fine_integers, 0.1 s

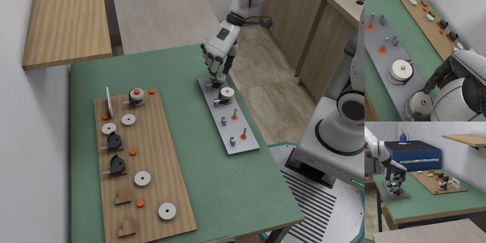R 84 -473 68, 0 0 -100, 98 -19 0, 25, tips 22 35 176, 21 98 178, 9 64 89, -14 60 80, -31 59 73. Base. Camera 889 -112 827, -53 -36 -77, -55 84 -1
8383,-47323,6818,-24260,-19927,-29,2503,2162,3483,17615,2135,9822,17775,905,6410,8881,-1401,6017,7961,-3087,5913,7275,0,0,0

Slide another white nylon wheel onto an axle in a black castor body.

8355,-47247,6712,-24327,-19833,-43,2591,2162,3380,17615,2134,9936,17776,907,6349,8913,-1421,6056,7916,-3005,5890,7331,10,3,0
